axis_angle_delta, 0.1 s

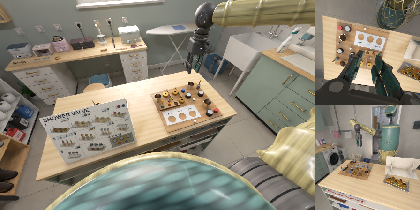R 617 -359 1246, -1 1 -100, 4 100 1, 34. Base. Head -16 50. Camera 124 -22 1614, 61 -17 -77, -27 -96 0

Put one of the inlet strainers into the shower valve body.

position: 0.8 -5.3 -3.8; rotation: -0.69 -0.40 -0.60 0.8
base: 0.0 0.0 0.0
